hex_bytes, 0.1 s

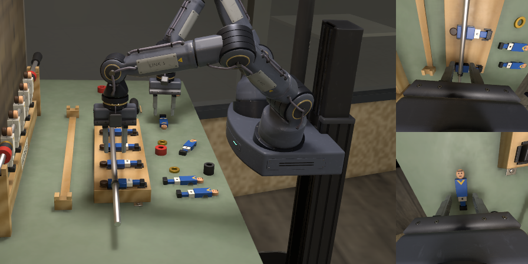R -79 734 1969, 0 100 0, -99 0 -11, 50. L -186 649 1441, 0 100 0, 99 0 16, 35. Base. Camera 779, 2 38 93, 100 -6 0

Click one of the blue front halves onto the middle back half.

7F980685A8037FF81E8A8800800800800800800AD7800800800
